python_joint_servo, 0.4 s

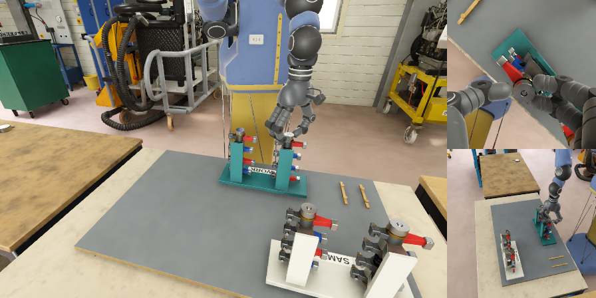R joints 132 6 -143 109 -35 27 -112, 718 -11 193, 0 -1 -100, 47 -88 0, 26, tips 0 -25 159, 15 24 160, -15 24 160. Torso joints 686. Base. Camera 1342 -215 525, -86 0 -51, 1 100 -1
arm.servo_j([2.300, 0.102, -2.498, 1.901, -0.604, 0.464, -1.961])
arm.gripper.move(0.026)
arm.move_thumb(0.000, -0.025, 0.159)
arm.move_index(0.015, 0.024, 0.160)
arm.move_middle(-0.015, 0.024, 0.160)
torso.move(0.686)
base.move(0.000, 0.000, 0.000)

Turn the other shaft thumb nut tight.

arm.servo_j([2.315, 0.086, -2.523, 1.909, -0.571, 0.458, -2.660])
arm.gripper.move(0.027)
arm.move_thumb(0.000, -0.026, 0.159)
